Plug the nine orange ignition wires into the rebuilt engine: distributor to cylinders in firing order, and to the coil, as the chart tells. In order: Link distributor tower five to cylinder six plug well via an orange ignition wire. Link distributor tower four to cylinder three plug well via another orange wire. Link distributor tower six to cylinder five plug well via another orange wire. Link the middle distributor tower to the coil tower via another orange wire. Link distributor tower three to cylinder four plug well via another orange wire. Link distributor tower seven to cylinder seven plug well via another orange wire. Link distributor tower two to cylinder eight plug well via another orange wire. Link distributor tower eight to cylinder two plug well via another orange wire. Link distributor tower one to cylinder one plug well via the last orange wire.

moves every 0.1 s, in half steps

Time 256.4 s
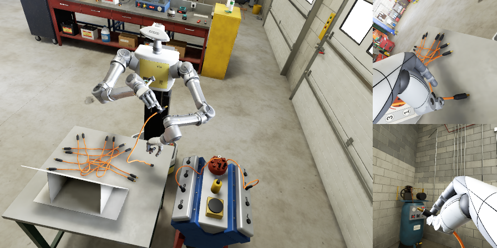C542 R488667455569550448496431428000t517539634i518559635m507548568r489547560e394713538 L484766470496599483593498462015t515471634i516427635m507454580r489456571e559729535

Rt500534484 L485540506494508502500
Rt500534484 L493518504496504501500
Rt500534484 L497504503
Rt500534484
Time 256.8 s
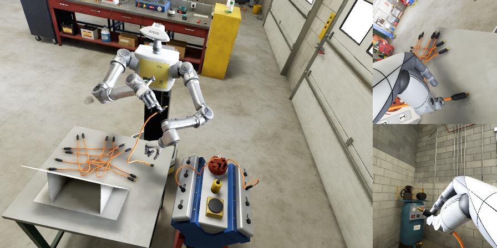C542 R488667455569550448496431428000t517539634i518559635m507548568r489547560e394713538 L481774470493598480591498458015t515471634i516427635m507454580r489456571e558732536

Rt500534484
Rt500534484
Rt500534484
Rt500534484
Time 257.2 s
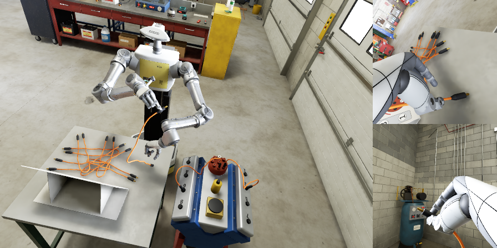C542 R488667455569550448496431428000t517539634i518559635m507548568r489547560e394713538 L481774470493598480591498458015t515471634i516427635m507454580r489456571e558732536

Rt500534484
Rt500534484
Rt500534484
Rt500534484
Rt500534484
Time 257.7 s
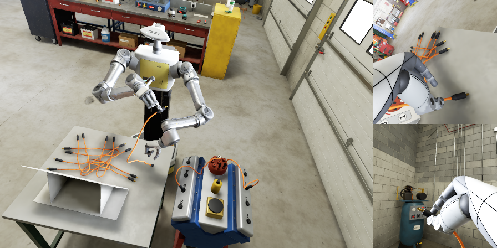C542 R488667455569550448496431428000t517539634i518559635m507548568r489547560e394713538 L481774470493598480591498458015t515471634i516427635m507454580r489456571e558732536

Rt500534484
Rt500534484
Rt500534484
Rt500534484 L499504504
Rt500534484 L500512506
Rt500534484 L503526510
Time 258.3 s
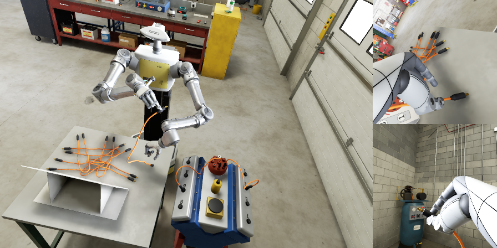C542 R488667455569550448496431428000t517539634i518559635m507548568r489547560e394713538 L481775471493598480591498458015t515471634i516427635m507454580r489456571e558733536

Rt500534484 L506542515498500501500
Rt499534484 L506552517
Rt499534484 L506556515498500501500
Rt499534484 L503552510498500501500e496520509
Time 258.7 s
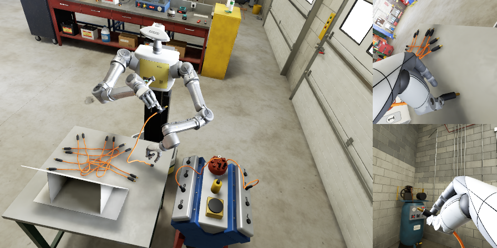C542 R488667455569550448496431428000t517539634i518559635m507548568r489547560e394713538 L483784473493598480591498458015t515471634i516427635m507454580r489456571e560739539

Rt499534484 L499546502
Rt499534484 L497534495
Rt499534484 L494526491
Rt499534484 L494514491
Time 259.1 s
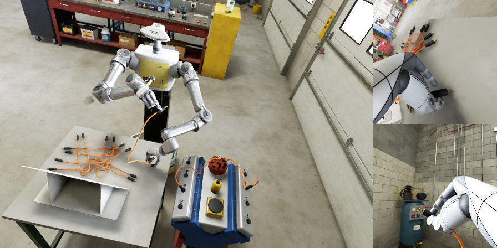C542 R488667455569550448496431428000t517539634i518559635m507548568r489547560e394713538 L483793472493597479591498458015t515471634i516427635m507454580r489456571e558741540

Rt499534484 L495508495
Rt499534484
Rt499534484 L498498501
Rt499534484
Rt499534484
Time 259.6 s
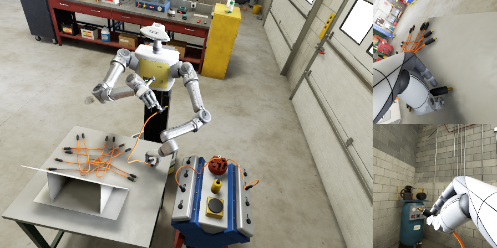C542 R488667455569550448496431428000t517539634i518559635m507548568r489547560e394713538 L482795471493597479591498458015t515471634i516427635m507454580r489456571e556742539

Rt499534483
Rt499534483 Li500501500
Rt499534484 Lt500497500i500505500
Rt499534484
Rt499533484 Lt500497500i500505500
Rt499533483i506468482 Lt501497500i501505500
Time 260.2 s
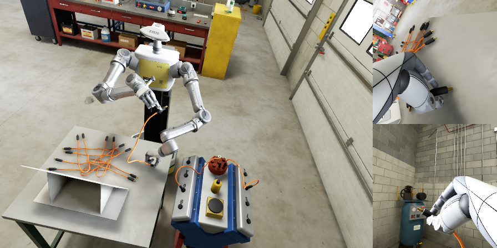C542 R488667455569550448496431428000t517539634i518559635m507548568r489547560e394713538 L482795471493597479591498458010t515468634i516432635m507453580r489456571e556742539

Rt499534484 Li501505500
Rt499534484 Lt501497501i501505500
Rt499533484 Li500505500
Rt499533484 Lt500499500
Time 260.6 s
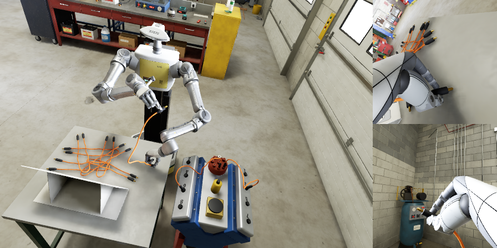C542 R488667455569550448496431428000t517539633i518559635m507548568r489547560e394713538 L482795471493597479591498458006t516466634i517436636m507453580r489456571e556742539

Rt499533484 Lt501489496i502512496m500500499r500500499
Rt499533484 Lt503475490i505523489m500500497r500500497
Rt499533484 Lt504464484i507533482m500500496
Rt499533484 Lt504466485i507531483r500500497
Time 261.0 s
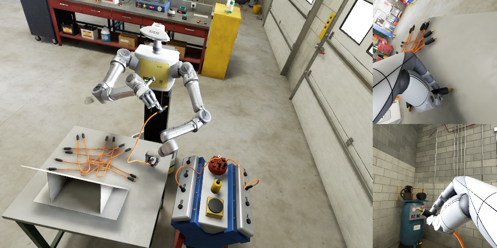C542 R488667455569550448496431428000t517539633i519559635m507548568r489547560e394713538 L482795471493597479591498458000t516464633i517441635m507453578r489456568e556742539

Rt499533484 Lt504466485m500500497r500500497
Rt499533484 Lt503468485i506530483m500500497r500500497
Rt499533484 Lt503469485m500500497r500500497
Rt499533484 Lt503469485i506531483m500500497r500499497
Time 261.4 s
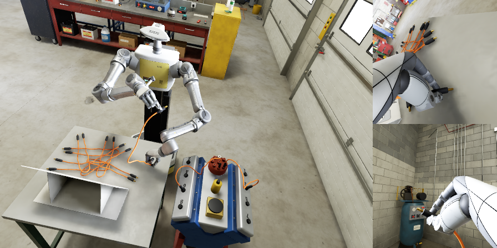C542 R488667455569550448496431428000t517539633i519559635m507548568r489547560e394713538 L482795471493597479591498458000t517461633i518441635m507453574r489456565e556742539

Rt499533484 Lt503469486i506531483m500500497r500499497
Rt499533484 Lt503469486m500500497r500499497
Rt498529487i504473486 Lt503469486m500500497r500499498
Rt497524490i503478489 Lt503469486m500499497
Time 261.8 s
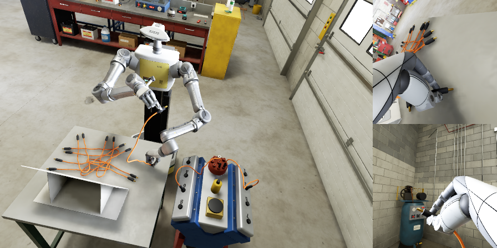C542 R488667455569550448496431428000t517539633i519559635m507548568r489547560e394713538 L482795471493597479591498458000t517461633i518441635m507453570r489455561e556742539

Rt496518493i502483493 L501492504t503469486r500499499
Rt496519493 L501486504t503469486
Rt496516495i501487495 L499472502t503469486m500499499
Rt496516494i503486494 L497460503t503469486
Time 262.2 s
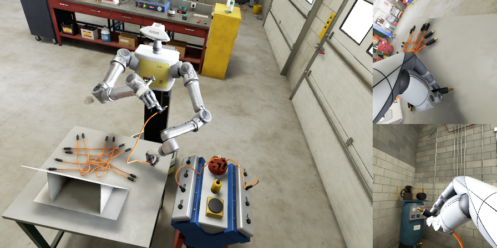C542 R488667455569550448496431428001t516537634i518559635m507548568r489547560e394713538 L482793471493597479591498458000t517461633i518441635m507452568r489454560e557741539

Rt496517494 L499460502t503469486
Rt496517494 L499470502t503469486
Rt496517494i502486495 L499482502t503469486
Rt496517494 Lt503469486
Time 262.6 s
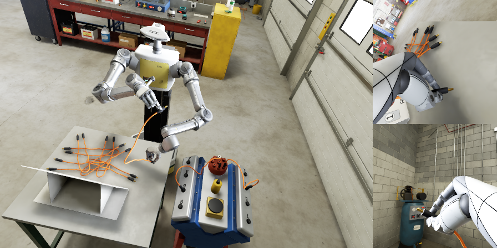C542 R488667455569550448496431428001t516537634i519560635m507548568r489547560e394713538 L482787471493597479591498458000t517461633i518441635m507451568r489454560e558738538

Rt496517494 Lt503469486
Rt496517494 Lt503469486
Rt496517494 Lt503469486
Rt496517494i501486494 Lt503469486
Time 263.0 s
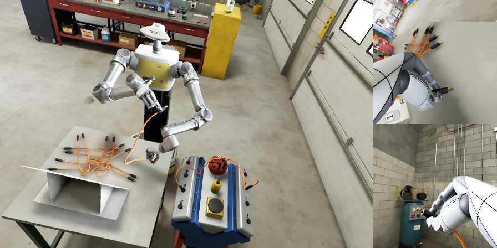C542 R488667455569550448496431428001t516537634i519560635m507548568r489547560e394713538 L482787471493597479591498458000t517461633i518441635m507451568r489454560e558738538

R497500505t497517494 Lt503469486
R493508506499496504500t496517494 Lt503469486
R487518507500490506500t497517494e468494504 Lt503469486
R478532512499482513500t497518494i502484494 Lt503469486
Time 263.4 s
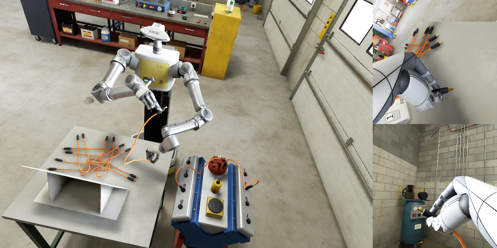C542 R487669456569552450500430428001t516537634i518560635m507548568r489547560e391713539 L482787471493597479591498458000t517461633i518441635m507451568r489454560e558738538

R471546516500476516500t497518494 L497496503t503469486
R465554517499470519500t497522492i503480492 L499490502500496500500t503469486
R466558519497468521500t498525490i504477489 L501482504499490498500t503469486
R468560519497468521500t499529488i505474487 L503466505501482498500t502469486
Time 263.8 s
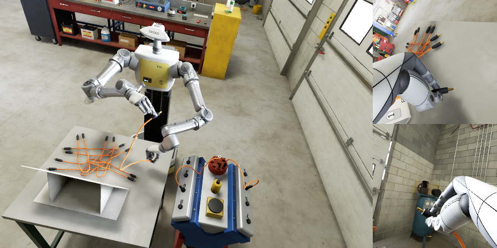C542 R481681459570560462522431432000t516537634i517559635m507548568r489547560e376709542 L482785471494597479592497461000t517461633i518441635m507451568r489454560e559738539

R470560520497468519500t500532486i506471485 L503450505501474498500t502469486
R468558521494466518500t500535483i505469483 L503442503501470498500t502469486
R468556519492468519500t500535483 L503440503501468498500t502469486
R464548513492476517500t500535483e472406518 L503446505502470499500t502469486
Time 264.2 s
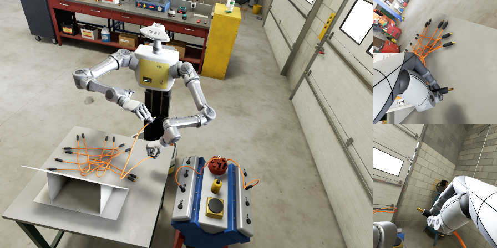C542 R476694462569568475546432443000t517538634i518559635m507548568r489547560e364693546 L483774471500598480598496481000t517461633i518441635m507451568r489454560e564735539

R466538513493480514500t500534484e483474513 L505452505502474499500t502469486
R476536521491478515500t500534484e493534504 L503456503501476498500t502469486
R470532528488476516500t500534484e492568502 L502450501503474497500t502469486e506474492
R457530532484474517500t500534484e489578505 L505442503503470497500t502469486
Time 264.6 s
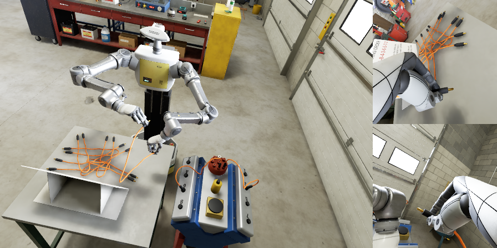C542 R469702465566573480560433456000t517538634i518559635m507548568r489547560e360695549 L485765472505598482600495500000t517461633i518441635m507451568r489454560e567731539

R446522537482474517500t500534484e481564513 L505436505501466498500t502469486
R440520540477476516500t500534484e477550516 L505436505501466498500t502469486
R438516541475478517500t500534484e471534522 L505436505503466497500t502469486
R436516541473480517500t500534484 L505436503503466497500t502469486
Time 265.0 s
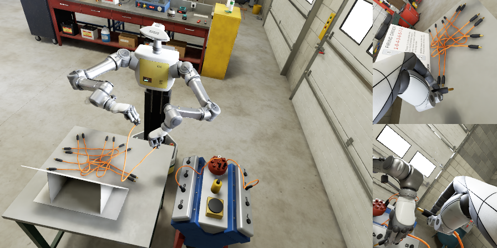C542 R457707472561576478573435478000t517538634i518559635m507548568r489547560e353704553 L486752472511598486597493524000t517461633i518441635m507451568r489454560e569724538

R438516541472484518500t500534484 L507438504503466497500t502469486
R438518541470486518500t500534484 L509438504501466496500t502469486
R438518541470490518500t500534484 L516440506501466496500t502469486
R438518541469492516500t500534484 L523444509503466497500t502469486
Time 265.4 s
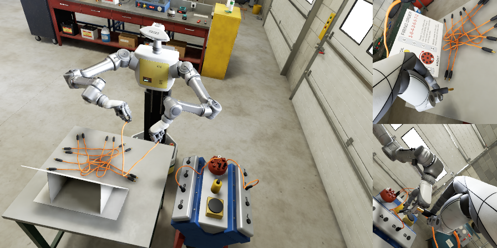C542 R444711480554577466582442499000t517538634i518559635m507548568r489547560e343708561 L488739473516598491588490547000t517461633i518441635m507451568r489454560e569717536

R439518543470494518500t500534484e454510547 L532446510503464497500t502469486
R441520542470496518500t500534484e453506551 L536450511503464497500t502469486
R441518542468498519500t500534484e454504555 L537450513503466497500t502469486
R440518540468500519500t500534484e455504559 L538450513503466495500t502469486
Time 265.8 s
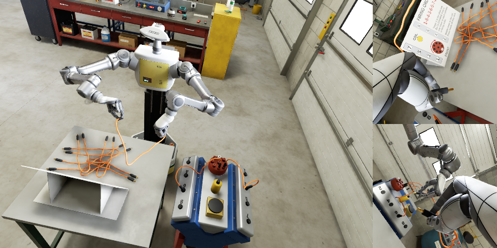C542 R431715487546573450588454513000t517538634i518559635m507548568r489547560e332710573 L495729475519598498573487567000t517461633i518441635m507451568r489454560e572711537

R442518540470500518500t500534484 L537452513503466495500t502469486
R446518539472502518500t500534484 L534456512501468498500t502469486
R459514531479502516500t500534484 L527464509501476498500t504467485i507533482
R474508521486500510500t500534484 L520476507501484498500t504467485
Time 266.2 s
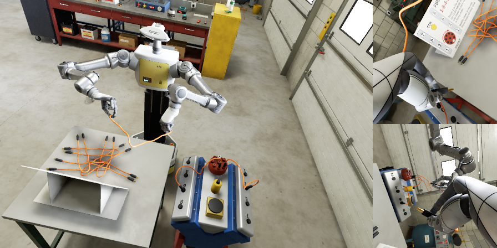C542 R419718494537566435593468520000t517538634i518559635m507548568r489547560e323709586 L502720478521598504556485581000t517461633i518441635m507451568r489454560e574706537

R488504509493500506500t500534484 L511486503t504467485
R497502505t500534484 Lt504466485i507534482
Rt500534484 Lt504466484
Rt500534484 Lt504466484i507534481
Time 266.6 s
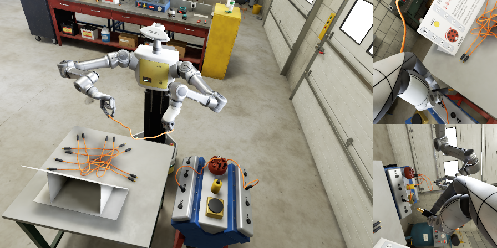C542 R417719494535565433593471521000t517538634i518559635m507548568r489547560e322709588 L504719478521598505554484583000t517461633i518441635m507451568r489454560e574704537

Rt500534484 Lt504465484i507535481
Rt500534484 L501498504500498500500t504465484i507535480
R502498501t500534484 Lt504465484
Rt500534484 Lt504465483i507536480
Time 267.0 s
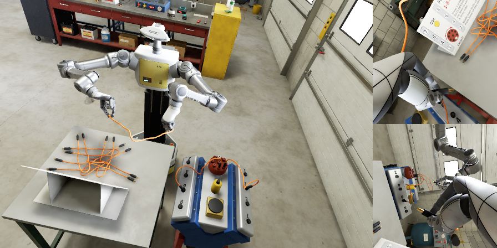C542 R417719494535565433593471521000t517538634i518559635m507548568r489547560e322709588 L503719478521598506553484583000t517461634i518441636m507451568r489454560e574704537

Rt500534484 Lt504465483
Rt500534484 Lt504465483
R503498503t500534484 Lt504464483
Rt500534484 Lt504464483
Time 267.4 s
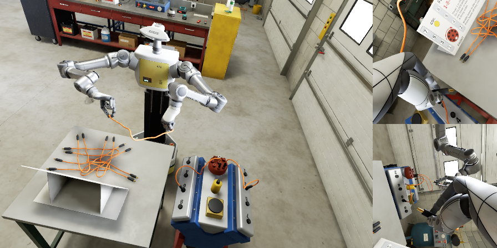C542 R417719494535565433593471521000t517538634i518559635m507548568r489547560e322709587 L503719478521598506553484583000t517461634i518441636m507451568r489454560e574704537

Rt500534484 Lt504464483
Rt500534484 Lt504464483
Rt500534484 Lt504464483
Rt500534484 Lt504464483
Rt500534484 Lt504464483
Rt500534484 Lt504464483
Rt500534484 Lt504464483
Rt500534484 Lt504464483
Rt500534484 Lt504464483
Rt500534484 Lt504464483i507537479
Rt500534484 Lt504464483
Rt500534484 Lt504464483
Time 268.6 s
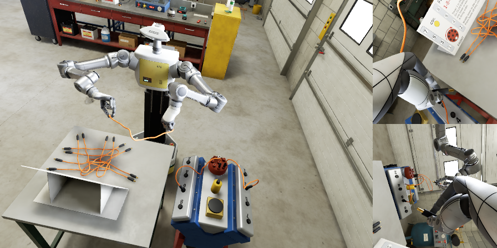C542 R417719494535565433593471521000t517538634i518559635m507548568r489547560e322709587 L503719478521598506553484583000t517461634i518441636m507451568r489454560e574704537

Rt500534484 Lt504464483
Rt500534484 Lt504464483
Rt500534484 Lt504464483
Rt500534484 Lt504464483
Rt500534484 Lt504464483
Rt500534484 Lt504464483
Rt500534484 Lt504464483
Rt500534484 Lt504464483
Rt500534484 Lt504464483
Rt500534484 Lt504464483
Rt500534484 Lt504464483
Rt500534484 Lt504464483
Rt500534484 Lt504464483
Rt500534484 Lt504464483
Rt500534484 Lt504464483
Rt500534484 Lt504464483
Rt500534484 Lt504464483
Rt500534484 Lt504464483
Rt500534483 Lt504464483
Rt500534483 Lt504464483
Rt500534484 Lt504464483
Rt500534484 Lt504464483
Rt500534484 Lt504464483
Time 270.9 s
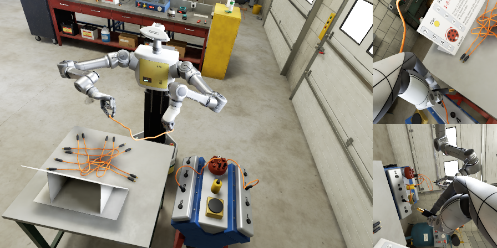C542 R417719494535565433593471521000t517538634i518559635m507548568r489547560e322709587 L503719478521598506553484583000t517461634i518441636m507451568r489454560e574704537

Rt500534484 Lt504464483
Rt500534484 Lt504464483
Rt500534484 Lt504464483
Rt500534484 Lt504464483
Rt500534484 Lt504464483
Rt500534484 Lt504464483
Rt500534484 Lt504464483
Rt500534484 Lt504464483
Rt500534484 Lt504464483
Rt500534484 Lt504464483
Rt500534484 Lt504464483
Rt500534484 Lt504464483
Rt500534484 Lt504464483
Rt500534484 Lt504464483
Rt500534484 Lt504464483
Rt500534484 Lt504464483
Rt500534484 Lt504464483
Rt500534484 Lt504464483
Rt500534484 Lt504464483
Rt500534484 Lt504464483
Rt500534484 Lt504464483
Rt500534484 Lt504464483
Rt500534484 Lt504464483
Rt500534484 Lt504464483
Rt500534484 Lt504464483
Rt500534484 Lt504464483
Rt500534484 Lt504464483
Rt500534484 Lt504464483
Rt500534484 Lt504464483
Rt500534484 Lt504464483
Rt500534484 Lt504464483
Rt500534484 Lt504464483
Rt500534484 Lt504464483
Rt500534484 Lt504464483
Rt500534484 Lt504464483
Rt500534484 Lt504464483
Rt500534484 Lt504464483
Rt500534484 Lt504464483
Rt500534484 Lt504464483
Rt500534484 Lt504464483
Rt500534484 Lt504464483
Rt500534483 Lt504464483
Rt500534483 Lt504464483
Rt500534484 Lt504464483
Rt500534484 Lt504464483
Rt499534484 Lt504464483
Rt499534484 Lt504464483
Rt499534484 Lt504464483
Rt499534484 Lt504464483
Rt499534484 Lt504464483
Rt499534484 Lt504464483
Rt499534484 Lt504464483
Rt499534484 Lt504464483
Rt499534484 Lt504464483
Rt499534484 Lt504464483
Rt499534484 Lt504464483
Rt499534484 Lt504464483
Rt499534484 Lt504464483
Rt499534484 Lt504464483
Rt499534484 Lt504464483
Rt499534484 Lt504464483
Rt499534484 Lt504464483
Rt499534484 Lt504464483
Rt499534484 Lt504464483
Rt499534484 Lt504464483
Rt499534484 Lt504464483
Rt499534484 Lt504464483
Rt499534483 Lt504464483
Rt499534483 Lt504464483
Rt499534484 Lt504464483
Rt499534484 Lt504464483 B500503499
Rt499534484 Lt504464483 B500510499
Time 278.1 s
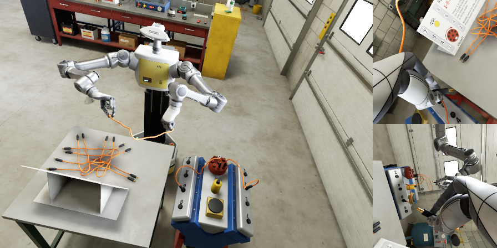C542 R417719494535565433593471521000t517538634i518559635m507548568r489547560e323709587 L503719478521598506553484583000t517461634i518441636m507451568r489454560e574704537

Rt499534484 Lt504464483 B499520500
Rt499534484 Lt504464483 B499530500
Rt499534484 Lt504464483 B498539499
Rt499534484 Lt504464483 B498547499
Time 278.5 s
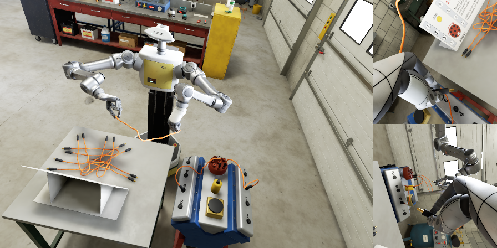C542 R428719494535565433593471521000t517538634i518559635m507548568r489547560e334709586 L514719477522597505553484583000t517461634i518441636m507451568r489454560e586704536

Rt499534484 Lt504464483 B498555499
Rt499534484 Lt504464483 B498561499
Rt499534484 Lt504464483 B497566499
Rt499534483 Lt504464483 B497570499
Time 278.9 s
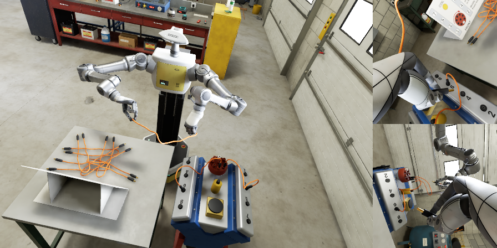C542 R449719492535565433593471521000t517538634i518559635m507548568r489547560e359709585 L535719475522597505553484583000t517461634i518441636m507451568r489454560e610704534

Rt499534483 Lt504464483 B497572498
Rt499534484 Lt504464483 B497572498
Rt499534484 Lt504464483 B497570499
Rt499534484 Lt504464483 B498568499
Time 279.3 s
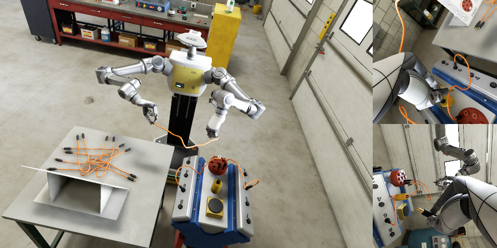C542 R482719490535565433594471520000t517538634i518559635m507548568r489547560e388709583 L568719472521598505554484583000t517461634i518441636m507451568r489454560e639704531

Rt499534484 Lt504464483 B498564499
Rt499534484 Lt504464483 B498558499
Rt499534484 Lt504464483 B498551499
Rt499534484 Lt504464483 B498543499
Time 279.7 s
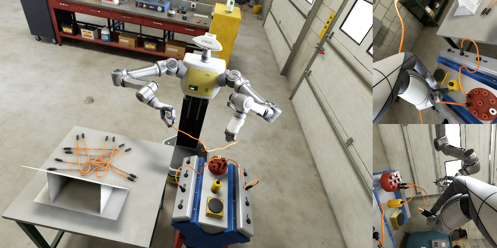C542 R507719487534565433594471520000t517538634i518559635m507548568r489547560e412709582 L593719470521598505554484583000t517461634i518441636m507451568r489454560e663704528

Rt499534484 Lt504464483 B498534500
Rt499534484 Lt504464483 B499525500
Rt499534484 Lt504464483 B500515500
Rt499534484 Lt504464483
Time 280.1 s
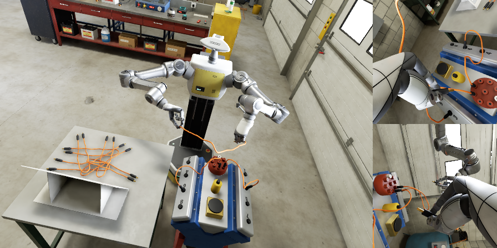C542 R518719487534565432594471520000t517538634i518559635m507548568r489547560e423709581 L603719469521598505554484582000t517461634i518441636m507451568r489454560e674704527

Rt499534484 Lt504464483
Rt499534484 Lt504464483
Rt499534483 Lt504464483
Rt499534483 Lt504464483
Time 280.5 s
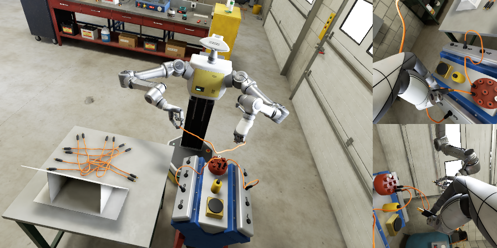C542 R517719487534565433594471520000t517538634i518559635m507548568r489547560e423709581 L602719469522598505554484583000t517461634i518441636m507451568r489454560e674704527

Rt499534484 Lt504464483
Rt499534484 Lt504464483
Rt499534484 Lt504464483
Rt499534484 Lt504464483
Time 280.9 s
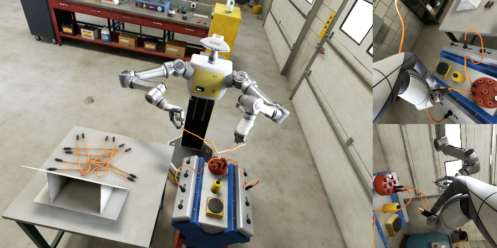C542 R517719486534565433594471520000t517538634i518559635m507548568r489547560e423709581 L603719469521598505554484583000t517461634i518441636m507451568r489454560e674704527

Rt499534484 Lt504464483
Rt499534483 Lt504464483
Rt499534483 Lt504464483
Rt499534484 Lt504464483
Rt499534484 Lt504464483
Rt499534484 Lt504464483
Rt499534484 Lt504464483
Rt499534483 Lt504464483
Rt499534483 Lt504464483
Rt499534484 Lt504464483
Rt499534484 Lt504464483
Rt499534484 Lt504464483
Rt499534484 Lt504464483
Rt499534483 Lt504464483
Rt499534483 Lt504464483
Rt499534484 Lt504464483
Rt499534484 Lt504464483
Rt499534484 Lt504464483
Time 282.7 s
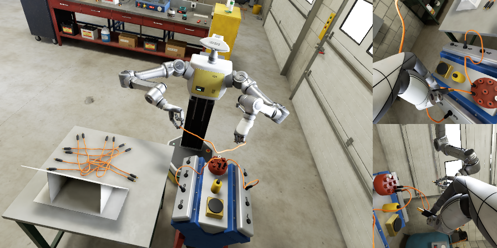C542 R517719486534565433594471520000t517538634i518559635m507548568r489547560e423709581 L603719469521598505554484583000t517461634i518441636m507451568r489454560e674704527

Rt499534484 Lt504464483
Rt499534483 Lt504464483
Rt499534483 Lt504464483
Rt499534484 Lt504464483
Rt499534484 Lt504464483
Rt499534484 Lt504464483
Rt499534484 Lt504464483
Rt499534483 Lt504464483
Rt499534483 Lt504464483
Rt499534484 Lt504464483
Rt499534484 Lt504464483
Rt499534484 Lt504464483
Rt499534484 Lt504464483
Rt499534483 Lt504464483
Rt499534483 Lt504464483
Rt499534484 Lt504464483
Rt499534484 Lt504464483
Rt499534484 Lt504464483
Rt499534484 Lt504464483
Rt499534483 Lt504464483
Rt499534483 Lt504464483
Rt499534484 Lt504464483
Rt499534484 Lt504464483
